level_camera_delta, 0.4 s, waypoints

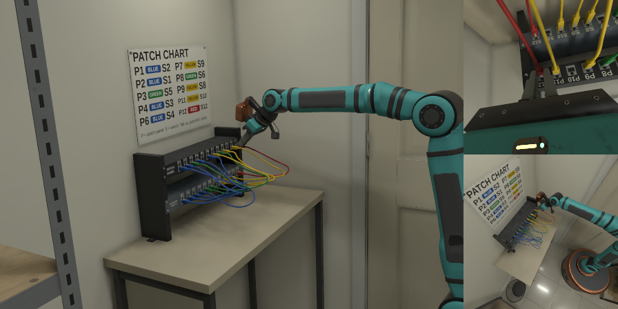R 18 369 1742, -59 72 37, -52 1 -85, 13. Camera 599, -1 23 97, 100 6 0

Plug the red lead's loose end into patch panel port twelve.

R492501504500500501487
